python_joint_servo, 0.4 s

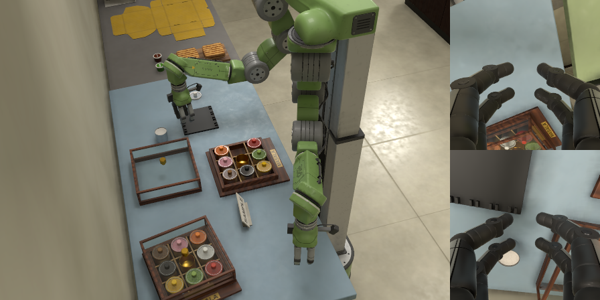R joints 4 -23 58 75 126 141 19, 438 -218 104, -1 1 -100, -21 98 1, 27, tips 19 -21 146, 18 22 147, -18 21 147, -18 -21 146. L joints 69 -26 82 52 127 139 -52, 221 559 157, 0 -1 -100, 35 94 0, 28, tips 19 22 147, 18 -22 147, -18 -21 147, -18 21 147. Torso joints 837. Base. Camera 562 1324 1408, -13 -70 -70, -97 24 -7
right.servo_j([0.068, -0.407, 1.007, 1.306, 2.196, 2.465, 0.337])
right.gripper.move(0.027)
right.move_thumb(0.019, -0.021, 0.146)
right.move_index(0.018, 0.022, 0.147)
right.move_middle(-0.018, 0.021, 0.147)
right.move_ring(-0.018, -0.021, 0.146)
left.servo_j([1.207, -0.455, 1.432, 0.911, 2.220, 2.424, -0.915])
left.gripper.move(0.028)
left.move_thumb(0.019, 0.022, 0.147)
left.move_index(0.018, -0.022, 0.147)
left.move_middle(-0.018, -0.021, 0.147)
left.move_ring(-0.018, 0.021, 0.147)
torso.move(0.837)
base.move(0.000, 0.000, 0.000)

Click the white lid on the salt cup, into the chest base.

right.servo_j([0.352, -0.407, 1.013, 1.273, 2.231, 2.404, 0.095])
right.gripper.move(0.028)
right.move_middle(-0.018, 0.021, 0.146)
left.servo_j([1.207, -0.449, 1.416, 0.915, 2.229, 2.410, -0.905])
left.gripper.move(0.027)
left.move_middle(-0.018, -0.022, 0.147)
left.move_ring(-0.018, 0.022, 0.147)
torso.move(0.841)
